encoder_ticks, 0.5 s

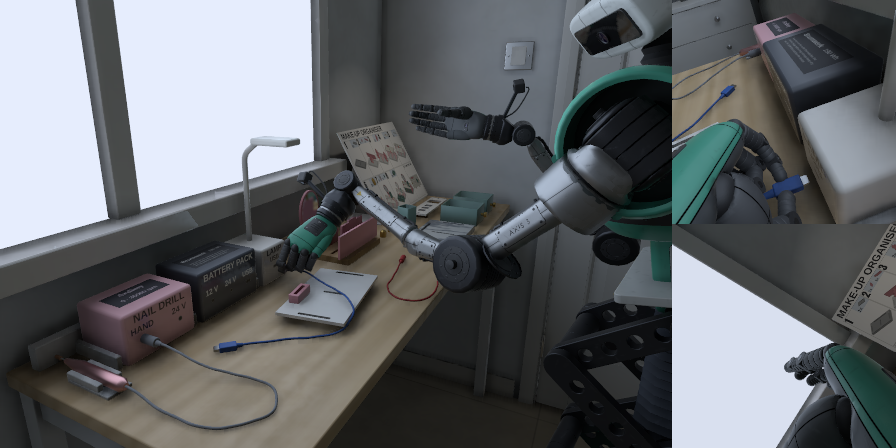R joints 21 14 -10 136 19 -43 99, 534 -78 344, 48 86 17, 87 -48 1, 96, tips 15 -12 123, 21 106 124, 4 106 125, -13 107 122, -28 104 102. L joints 50 2 -16 70 -35 -102 112, 651 280 27, 38 14 -91, 21 -97 -6, 2, tips 18 -34 107, 18 -57 108, 7 -45 62, -10 -43 55, -22 -42 50. Torso joints 182. Base. Camera -33 933 417, 62 -73 -29, -77 -64 -1
2287,2204,1936,3600,2267,1560,3172,96,15,-12,123,21,106,124,4,106,125,-13,107,122,-28,104,102,2621,2073,1869,2849,1645,883,3318,2,18,-34,107,18,-57,108,7,-45,62,-10,-43,55,-22,-42,50,182,0,0,2048

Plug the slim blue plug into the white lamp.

2288,2204,1936,3600,2267,1560,3171,96,15,-12,123,21,106,124,4,106,125,-13,107,122,-28,104,102,2640,2072,1865,2819,1639,878,3311,0,19,-45,101,21,-45,100,7,-45,62,-10,-44,55,-22,-43,50,182,0,0,2048
